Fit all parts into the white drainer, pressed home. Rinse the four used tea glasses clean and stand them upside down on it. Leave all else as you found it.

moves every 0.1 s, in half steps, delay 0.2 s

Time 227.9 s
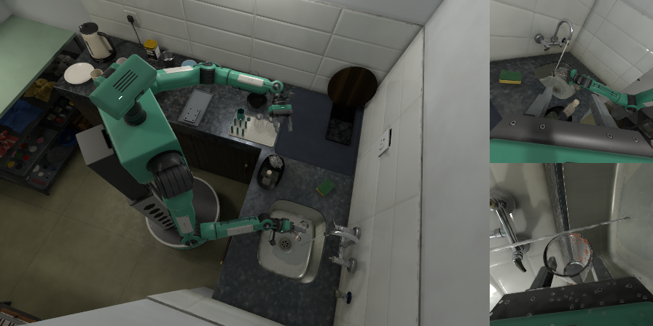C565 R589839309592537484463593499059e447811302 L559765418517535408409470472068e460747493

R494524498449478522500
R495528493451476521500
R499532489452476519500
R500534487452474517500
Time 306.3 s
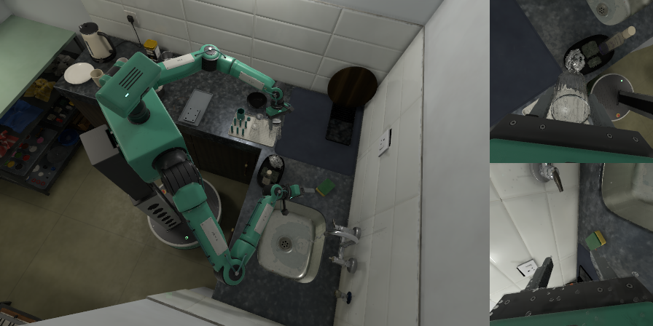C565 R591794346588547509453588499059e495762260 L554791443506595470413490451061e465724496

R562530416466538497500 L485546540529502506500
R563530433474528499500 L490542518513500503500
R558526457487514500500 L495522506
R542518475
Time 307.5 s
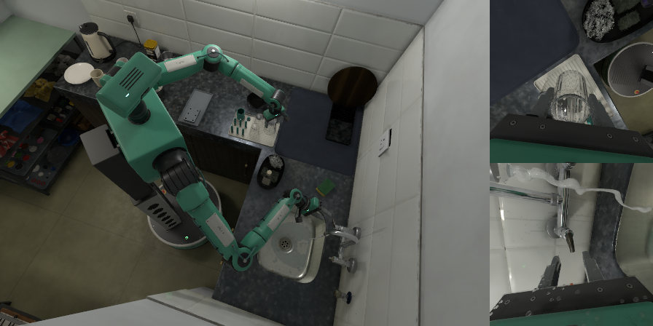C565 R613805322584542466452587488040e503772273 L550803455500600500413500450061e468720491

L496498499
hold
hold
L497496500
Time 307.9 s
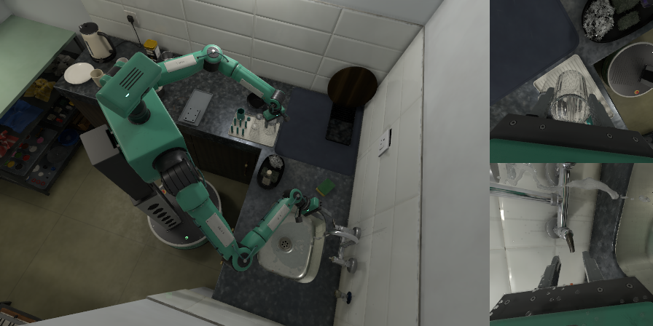C565 R613805322584542466452587488040e503772273 L550804455500600500413500450061e468720491

hold
hold
hold
hold
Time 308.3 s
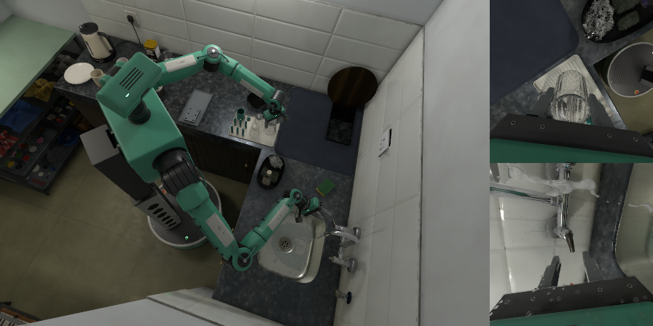C565 R613805322584542466452587488040e503772273 L550804455500600500413500450061e468720491

hold
L493514502
L490534505
L492552506
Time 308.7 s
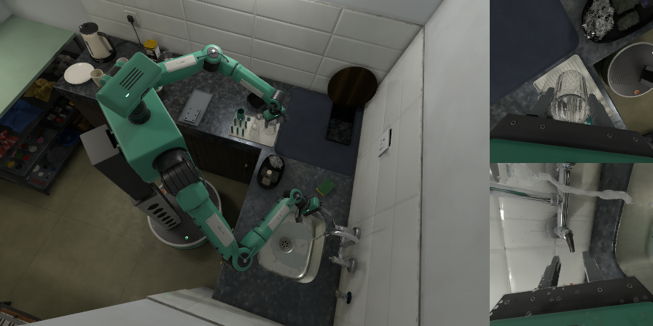C565 R613805322584542466452587488040e503772273 L550804455500600500413500450061e468720491

L495562503501500498500
L497568500
L498566499
L496554499
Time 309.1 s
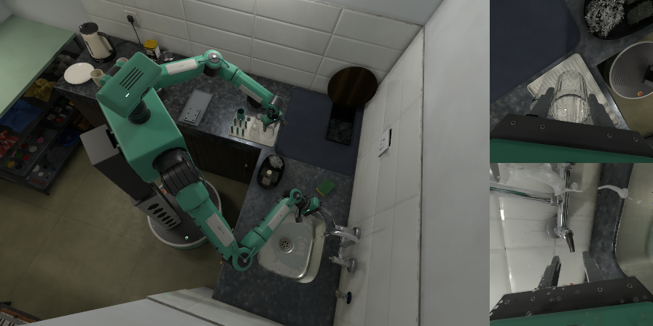C565 R613805322584542466452587488040e503772273 L549817456500600500413500450061e468727490

L496538502
L496520502
hold
hold
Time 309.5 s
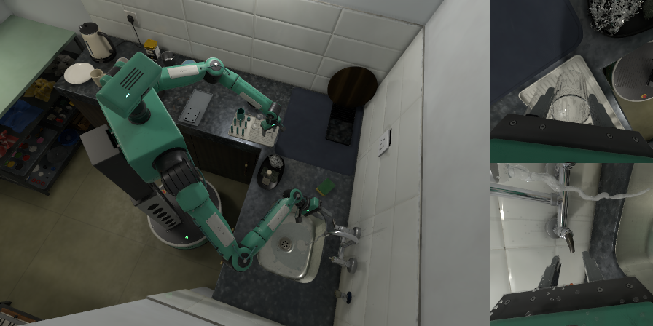C565 R613805322584542466452587488040e503772273 L549828456500600500413500450061e469735486

hold
hold
hold
L497494500
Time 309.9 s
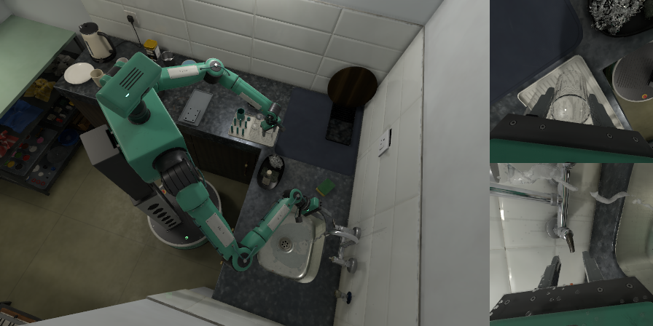C565 R613805322584542466452587488040e503772273 L549829456500600500413500450061e469736486

hold
hold
hold
hold
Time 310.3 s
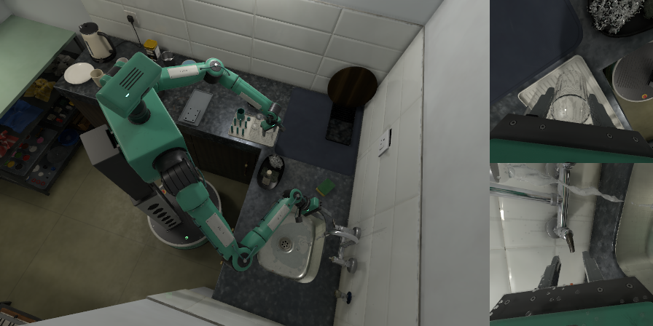C565 R613805322584542466452587488040e503772273 L549828456500600500413500450061e469735486

hold
hold
L496500502
L496504502
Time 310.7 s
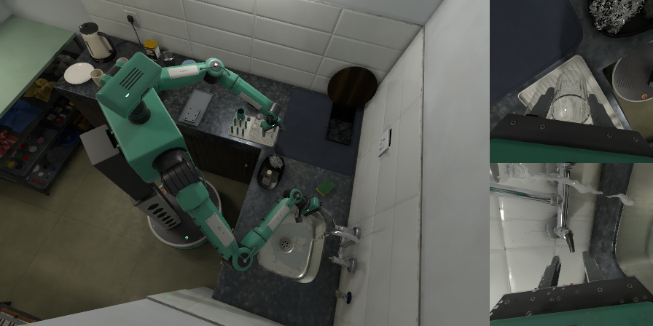C565 R613805322584542466452587488040e503772273 L549828456500600500413500450061e469735486

L497506500
L497496500
hold
hold
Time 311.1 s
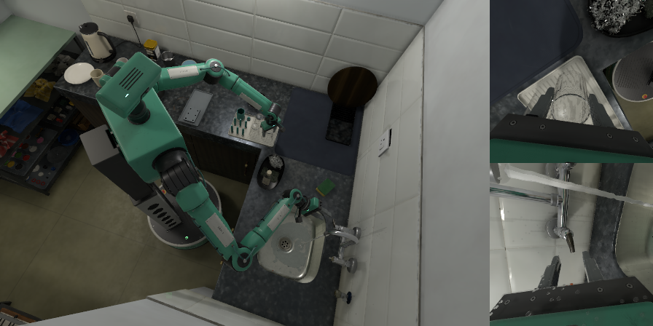C565 R613805322584542466452587488040e503772273 L549829456500600500413500450061e469736486

hold
hold
hold
hold
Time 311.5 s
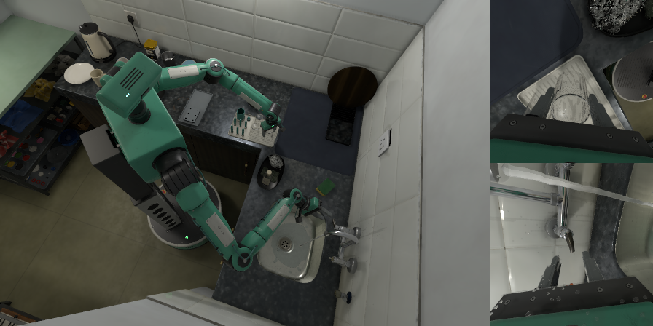C565 R613805322584542466452587488040e503772273 L549829456500600500413500450061e469736486

L497500500
L497504500
L497508500
L497514500
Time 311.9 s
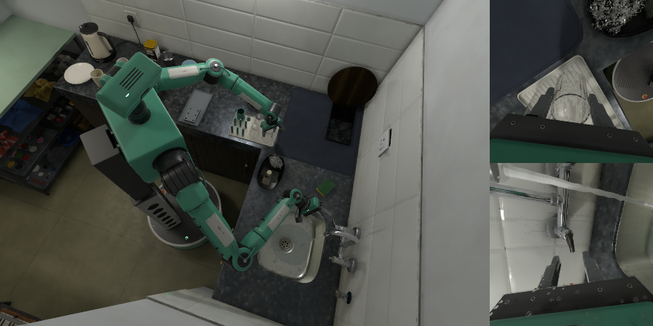C565 R613805322584542466452587488040e503772273 L549829456500600500413500450061e469736486

L497498500
hold
hold
hold
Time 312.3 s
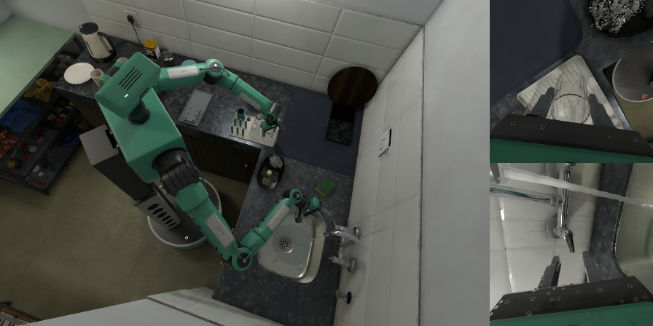C565 R613805322584542466452587488040e503772273 L549829456500600500413500450061e469736485

hold
hold
hold
hold
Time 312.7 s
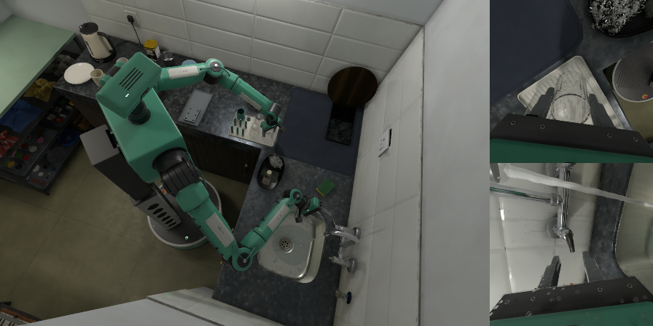C565 R613805322584542466452587488040e503772273 L549829456500600500413500450061e469736486

hold
hold
hold
hold
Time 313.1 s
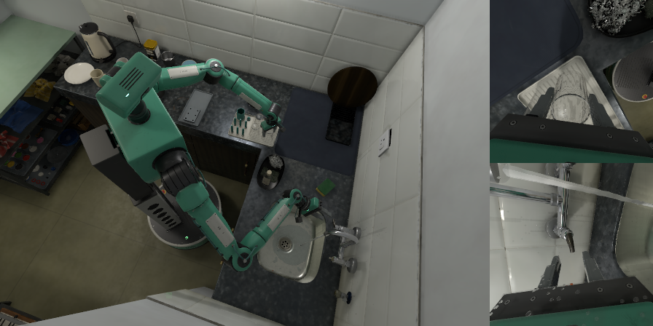C565 R613805322584542466452587488040e503772273 L549829456500600500413500450061e469736486

hold
R516506493 L496498502500500500516
R539514486 L496494502
R551520480 L497476500
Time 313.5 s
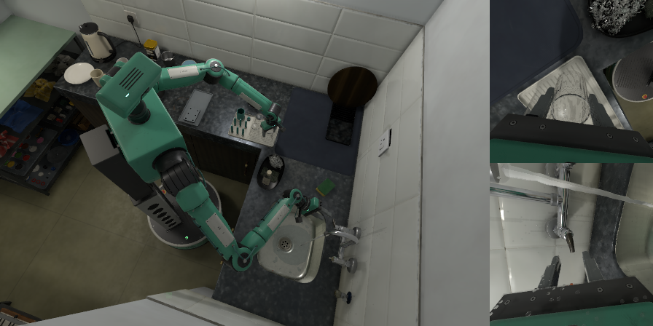C565 R614805322584542466452587488040e503772273 L549829456500600500413500450061e469736486

R554522480 L497452500
R544518482 L496428499
R532512488500500500460 L496410499
R516504493 L494402500
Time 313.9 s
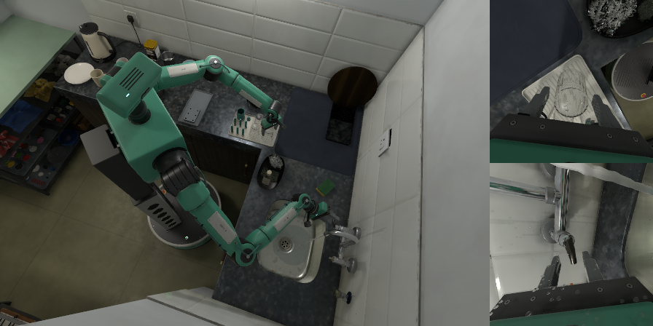C565 R626811318584542466452587488040e507774277 L549822456500600500413500450077e469733488

R503500497497500500500 L494408500
R501496496485500503500 L496422502
R500500494469500508500 L497444500
R499504492460500513500 L498470499
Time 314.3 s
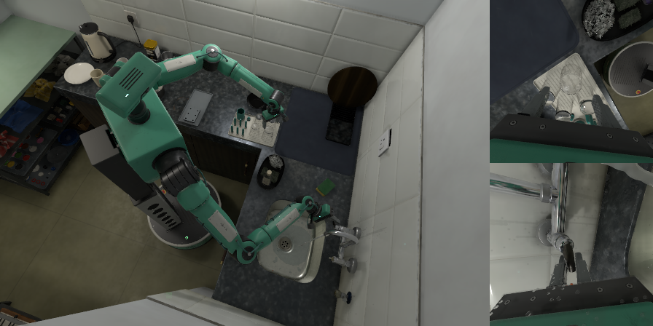C565 R629813316584542465451586485015e508774280 L549802456501600500413501450077e467721493

R498506490456500515500
R498506487453500515500
R498506487453500515500
R497504485453500515500
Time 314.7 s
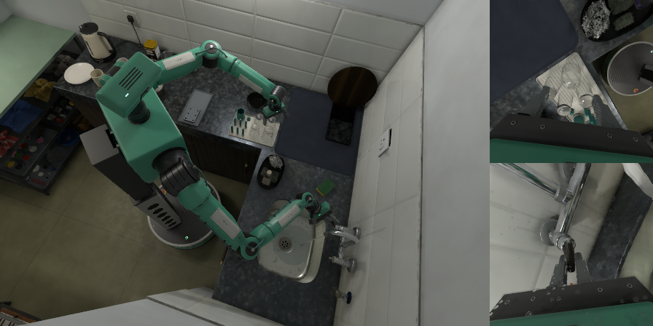C565 R628814315580537454444573461015e512774283 L549796456500600500413500450077e467717493

R497504485453500515500
R496502483450500515500
R496500483453500515500
R496498483453500515500
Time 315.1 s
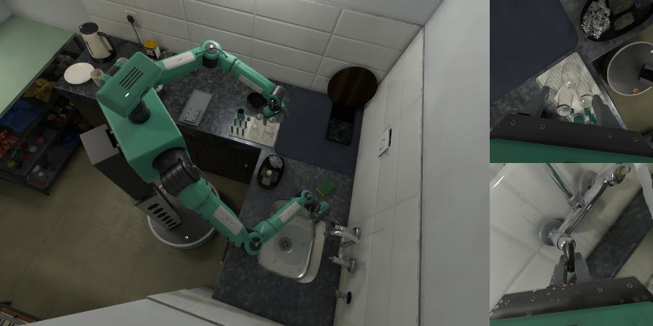C565 R627816313577528442437550440015e515774287 L549796456500600500413500450077e467717493

R497498482451502514500
R497496482451502514500
R497494482453500515500
R496492483456500515500
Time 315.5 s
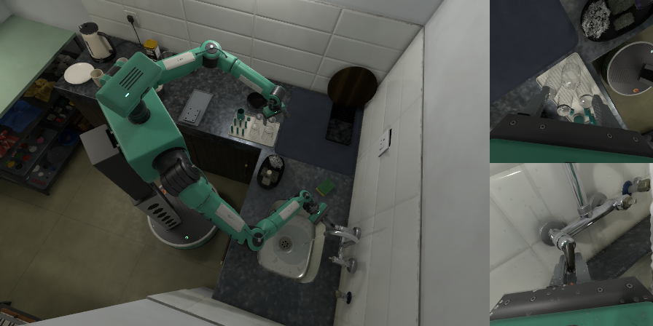C565 R627816310575514435434520428015e517775291 L549796456500600500413500450077e467717493

R496492483457500513500
R497490485464500511500
R499490489472500508500
R499490489478500507500
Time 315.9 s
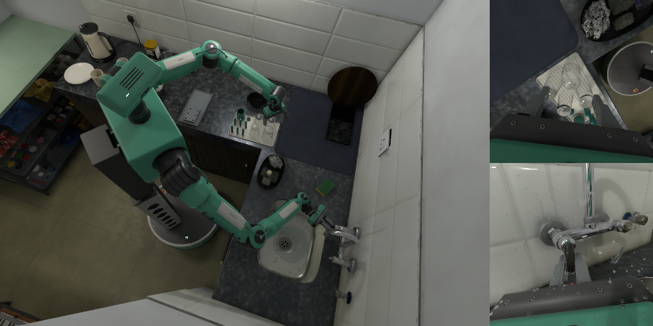C565 R626816307574501433433490426015e518774293 L549796456500600500413500450077e467717493

R498490490479500506500
R499490489478502507500
R497496500503500500500
hold
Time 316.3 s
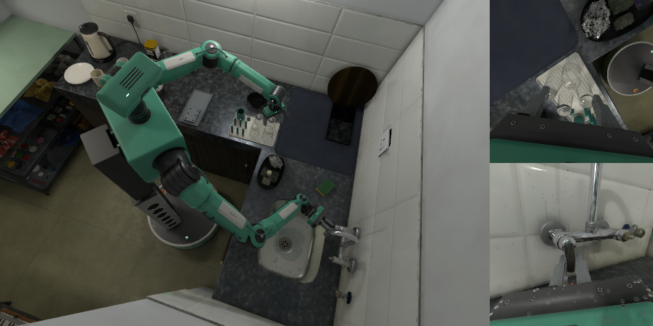C565 R626816307574495433434479428015e519774293 L549797456500600500413500450077e467717493

hold
hold
hold
R497496500499498502521
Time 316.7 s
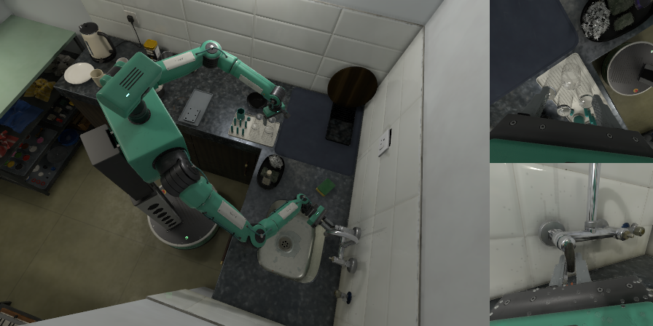C565 R626816307574496433433482428015e519775294 L549796455500600500413500450077e467717493

hold
hold
R496496502500500500500
R492498506
